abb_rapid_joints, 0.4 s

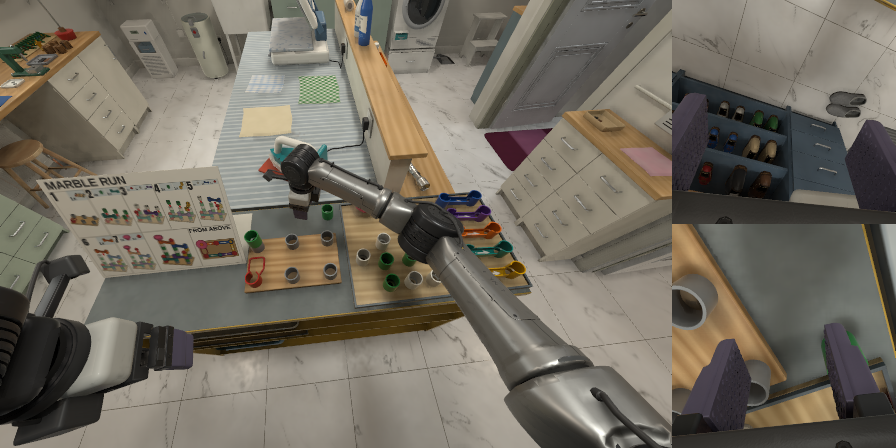R joints 68 11 -64 64 62 -93 -17, 645 -53 111, 4 8 -100, 89 -46 0, 52. L joints 107 55 -79 142 116 -97 89, 299 205 339, 0 0 -100, 0 -100 0, 94. Torso joints 402. Base. Head -18 57. Camera 226 -21 657, 51 -17 -84, -31 -95 0
T_ROB_R: MoveAbsJ [67.9,11.0,-63.9,63.5,62.3,-93.2,-17.3], vmax, fine, tool0;
T_ROB_R: g_MoveTo 52.1;
T_ROB_L: MoveAbsJ [107.2,55.5,-79.0,141.6,116.0,-97.4,88.8], vmax, fine, tool0;
T_ROB_L: g_MoveTo 94.0;
Set_torso [402.0];
Set_base [0.0,0.0,0.0];
Set_head [-17.9,57.5];

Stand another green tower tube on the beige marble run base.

T_ROB_R: MoveAbsJ [68.1,15.4,-65.0,58.9,62.5,-93.8,-25.0], vmax, fine, tool0;
Set_base [0.0,0.2,0.0];
